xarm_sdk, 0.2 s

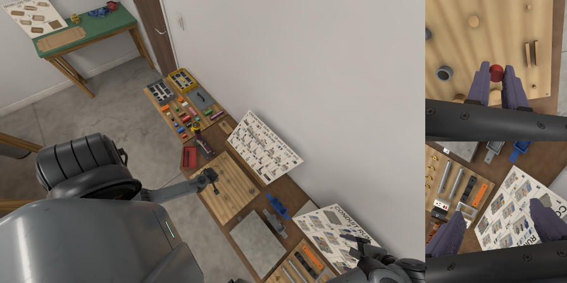R 510 -392 389, 0 0 -100, 74 67 0, 94. L 268 170 70, 0 0 -100, -93 38 0, 21. Base. Camera 195 48 1054, 24 33 -91, 81 -59 0
right.set_servo_cartesian([510.5, -392.1, 389.3, 179.8, -0.1, 132.2])
right.set_gripper_position(850)
left.set_servo_cartesian([267.6, 169.8, 69.8, -179.9, 0.0, -112.2])
left.set_gripper_position(190)
base.move(0.0, 0.0, 0.0)

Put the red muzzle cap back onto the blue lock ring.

right.set_servo_cartesian([510.7, -391.6, 389.2, 179.8, -0.1, 132.2])
left.set_servo_cartesian([279.1, 199.7, 106.1, -179.8, 0.0, -109.7])
left.set_gripper_position(103)
base.move(-0.1, 0.2, 0.0)
